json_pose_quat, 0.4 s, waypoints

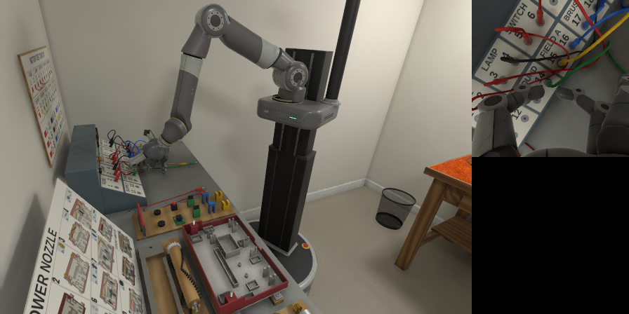R 569 -395 78, 36 -54 -76, -93 -13 -35, 20, tips 0 -22 158, 30 122 159, 0 21 160, -30 124 158. Base. Camera 1078 494 609, -73 -54 -43, -62 79 6
{"arm": {"position": [0.569, -0.395, 0.078], "rotation": [0.068, 0.670, -0.657, 0.339], "gripper": 0.020, "thumb": [0.000, -0.022, 0.158], "index": [0.030, 0.122, 0.159], "middle": [0.000, 0.021, 0.160], "ring": [-0.030, 0.124, 0.158]}, "base": [0.000, 0.000, 0.000]}

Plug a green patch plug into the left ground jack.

{"arm": {"position": [0.536, -0.343, 0.128], "index": [0.030, 0.125, 0.156], "middle": [0.000, 0.021, 0.161], "ring": [-0.030, 0.124, 0.157]}}
